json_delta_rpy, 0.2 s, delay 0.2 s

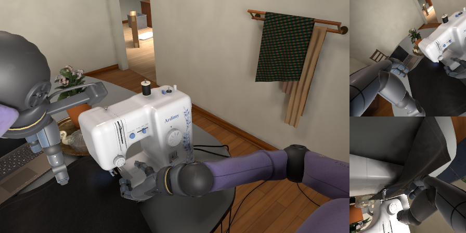R 651 -26 162, 100 0 0, 0 76 -65, 40, tips 17 13 105, 26 68 107, 7 68 107. L 559 146 384, 0 0 -100, -100 0 0, 83, tips 17 11 104, 26 -92 107, 7 -92 107. Camera 204 178 643, 66 -52 -54, -64 -77 -3

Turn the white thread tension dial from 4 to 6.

{"right": {"position": {"x": 19.0, "y": -0.1, "z": -0.5}, "grip": 0.49}}
